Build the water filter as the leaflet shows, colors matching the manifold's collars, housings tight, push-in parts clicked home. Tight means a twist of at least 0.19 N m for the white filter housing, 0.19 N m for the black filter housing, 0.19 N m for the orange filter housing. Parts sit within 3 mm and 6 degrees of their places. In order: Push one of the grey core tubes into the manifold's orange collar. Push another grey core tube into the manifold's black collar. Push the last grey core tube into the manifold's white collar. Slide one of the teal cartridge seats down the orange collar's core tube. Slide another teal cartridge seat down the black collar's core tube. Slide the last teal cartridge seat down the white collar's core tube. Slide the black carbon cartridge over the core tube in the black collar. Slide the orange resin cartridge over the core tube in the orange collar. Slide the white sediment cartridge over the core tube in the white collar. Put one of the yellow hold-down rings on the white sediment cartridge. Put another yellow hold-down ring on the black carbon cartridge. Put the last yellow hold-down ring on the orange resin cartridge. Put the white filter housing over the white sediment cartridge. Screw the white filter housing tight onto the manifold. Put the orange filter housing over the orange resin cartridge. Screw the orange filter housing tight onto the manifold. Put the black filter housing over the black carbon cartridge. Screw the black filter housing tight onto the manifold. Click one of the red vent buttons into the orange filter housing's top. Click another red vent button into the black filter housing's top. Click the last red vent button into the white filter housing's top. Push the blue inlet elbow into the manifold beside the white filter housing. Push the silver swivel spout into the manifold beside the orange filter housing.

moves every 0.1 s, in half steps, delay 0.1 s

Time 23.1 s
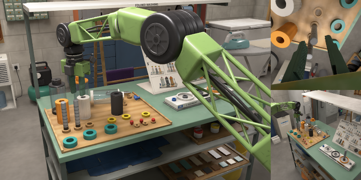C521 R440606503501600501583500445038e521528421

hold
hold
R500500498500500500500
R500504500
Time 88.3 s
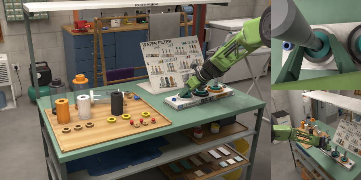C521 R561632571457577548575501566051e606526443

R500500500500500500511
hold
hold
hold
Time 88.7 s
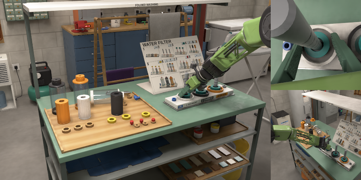C521 R561632571457577548575501566062e606526443

R500494500
R500474500
R500450500
R500430500
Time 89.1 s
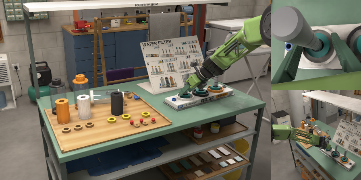C521 R561629571457576548575501566062e606525442

R500422500
R500418500
R500416500
R500420502
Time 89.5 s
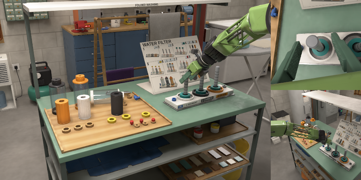C521 R561612571457576548575500566062e607518437

R500428500500500500512
R500456500
hold
hold
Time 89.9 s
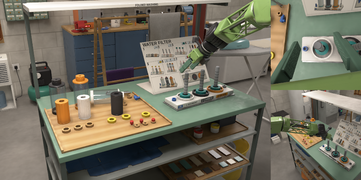C521 R561600571457577548575500566074e608513434

hold
R500498500
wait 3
B505500500
B516501500
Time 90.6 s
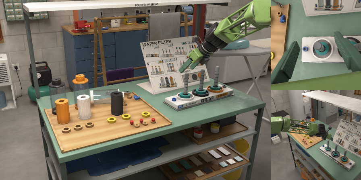C521 R561600571457577548575500566074e608513434

B531503500
B544504501
B551504501
B551504501
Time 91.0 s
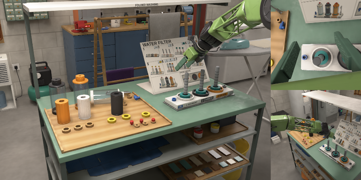C521 R554600584457576548575500566074e600513449

B546504500
B536503500
B522502500
hold
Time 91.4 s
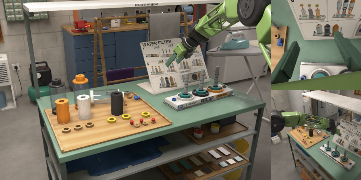C521 R546600601457577548575501566074e593513464

hold
hold
hold
hold
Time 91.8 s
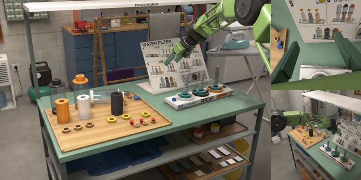C521 R546600601457577548575500566074e593513463

hold
R480504482496502496500
R460508462491504493500
R436510443487506487500
